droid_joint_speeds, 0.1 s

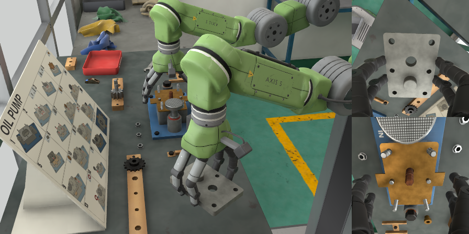R joints -14 -15 78 48 114 148 131, 492 -123 69, 0 -11 -99, 100 1 0, 126, tips 18 -74 147, 18 74 146, -18 74 147, -18 -75 147. L joints 16 -21 88 49 68 -157 -93, 467 308 108, 0 0 -100, 82 57 0, 78, tips 19 47 147, 18 -46 147, -18 -46 147, -18 47 147. Torso joints 821. Base. Camera 584 834 606, -10 -84 -54, -99 12 -2

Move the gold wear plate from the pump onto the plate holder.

[0.00, 0.03, -0.13, 0.06, 0.07, -0.08, 0.07, 0.00, 0.000, 0.000, 0.000, 0.000, 0.000, 0.000, 0.000, 0.000, 0.000, 0.000, 0.000, 0.000, 0.00, 0.00, 0.00, 0.00, 0.00, 0.00, 0.00, 0.50, 0.000, 0.000, 0.000, 0.000, 0.000, 0.000, 0.000, 0.000, 0.000, 0.000, 0.000, 0.000, 0.000, 0.000, 0.000, 0.00]
